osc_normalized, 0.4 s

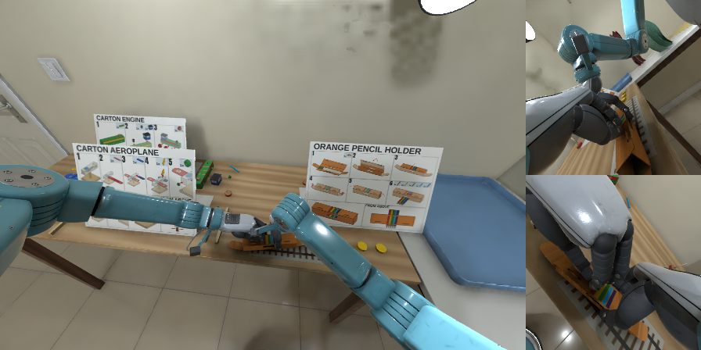R 451 -26 25, -28 -3 -96, 95 12 -28, 32, tips 15 26 123, 21 72 125, 4 73 125. L 443 31 57, 6 -50 -87, -8 86 -50, 0, tips 14 -41 123, 21 -55 125, 4 -56 125. Base. Head 3 41. Camera 160 4 569, 75 4 -66, 5 -100 0

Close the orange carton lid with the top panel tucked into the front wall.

[0.000, 0.000, 0.000, 0.000, 0.000, 0.000, 0.27, -0.009, -0.135, 0.029, 0.002, 0.133, 0.031, -0.004, 0.076, 0.019, 0.000, 0.000, 0.000, 0.000, 0.000, 0.000, 0.74, 0.007, 0.014, 0.007, 0.000, 0.000, 0.000, 0.000, 0.000, 0.000, 0.000, 0.000, 0.000, 0.000, 0.000]
